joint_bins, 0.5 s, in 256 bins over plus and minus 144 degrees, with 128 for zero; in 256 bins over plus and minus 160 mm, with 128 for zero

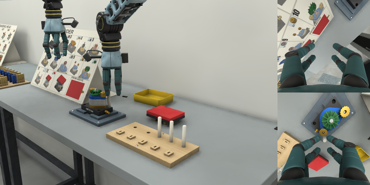R joints 78 31 -115 101 -110 61 -148, 406 -103 978, 3 1 -100, 70 71 3, 15, tips 18 -16 131, 19 16 131, -19 17 131, -19 -17 131. L joints 80 57 -104 122 -107 74 -74, 374 190 1069, 0 0 -100, -79 -61 0, 44, tips 19 30 131, 19 -30 131, -19 -31 131, -19 30 131. Torso joints 929. Base. Camera -198 -835 1258, 67 68 -29, 71 -70 -1

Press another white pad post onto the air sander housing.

132 139 130 137 130 132 141 39 128 128 128 128 128 128 128 128 128 128 128 128 128 128 128 128 128 128 128 100 128 128 128 128 128 128 128 128 128 128 128 128 128 128 128 128
